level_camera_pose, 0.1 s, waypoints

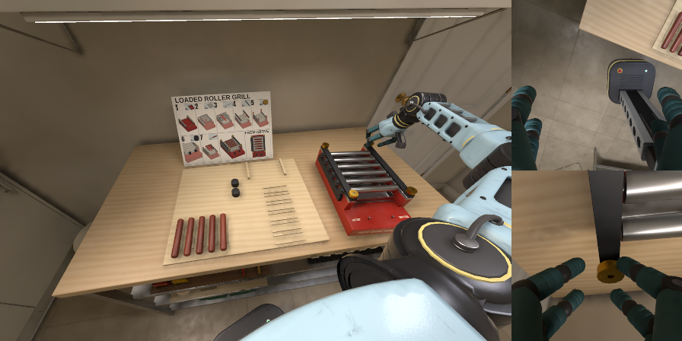R 497 422 585, 1 90 44, -100 0 3, 29, tips 19 -18 130, 19 27 132, -19 22 131, -19 -21 131. L -440 172 20, 0 100 0, 88 0 48, 112, tips 19 66 131, 19 -66 131, -19 -66 131, -19 66 131. Base. Head -28 46. Camera 560, 0 72 70, 100 0 0
R624606396501590544400500503029t500500500i500500500m500500500r500500500 L390543255500600500588500548112t500500500i500500500m500500500r500500500 B500500500 E500500

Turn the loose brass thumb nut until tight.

R625605402501589545400500502026t500498501i500495499m500499499 E504500
